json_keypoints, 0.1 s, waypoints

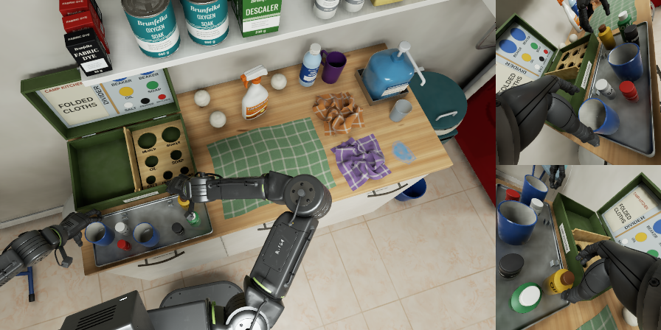R 458 -67 1021, 0 0 -100, 61 79 0, 62, tips 13 2 105, 20 77 105, 5 76 105, -8 34 56, -18 33 50. L 395 221 1026, 0 0 -100, -78 62 0, 81, tips 13 11 103, 20 -86 105, 5 -90 105, -8 -33 56, -18 -33 50. Base. Camera 117 -214 2077, 36 -7 -93, -17 -98 1
{"right": {"points": [458.6, -66.8, 1141.2, 433.4, -98.9, 1021.2, 483.5, -34.6, 1021.1], "thumb": [12.8, 2.2, 104.7], "index": [19.6, 76.6, 105.4], "middle": [5.2, 76.2, 105.3], "ring": [-8.2, 33.7, 55.7], "little": [-18.0, 32.6, 50.3]}, "left": {"points": [394.7, 221.4, 1146.2, 355.5, 252.2, 1026.0, 434.1, 189.4, 1026.4], "thumb": [12.6, 10.6, 103.2], "index": [19.8, -85.6, 105.4], "middle": [5.2, -89.6, 105.2], "ring": [-8.3, -33.3, 56.0], "little": [-17.6, -32.7, 50.4]}, "base": [0.0, 0.0, 0.000]}

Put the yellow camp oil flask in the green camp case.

{"right": {"points": [458.6, -67.1, 1140.4, 433.4, -99.0, 1020.4, 483.5, -34.7, 1020.5], "thumb": [12.9, 2.0, 104.6], "index": [19.5, 76.7, 105.4], "middle": [5.2, 76.4, 105.3], "ring": [-8.3, 34.4, 55.7], "little": [-17.5, 32.6, 50.8]}, "left": {"points": [394.7, 221.5, 1142.7, 355.1, 252.1, 1022.6, 434.0, 189.8, 1022.7], "thumb": [12.7, 10.8, 103.5], "index": [19.7, -89.7, 104.1], "middle": [4.9, -90.2, 105.1], "ring": [-8.5, -33.5, 56.0], "little": [-17.3, -32.7, 50.4]}, "base": [0.0, 0.0, -0.001]}
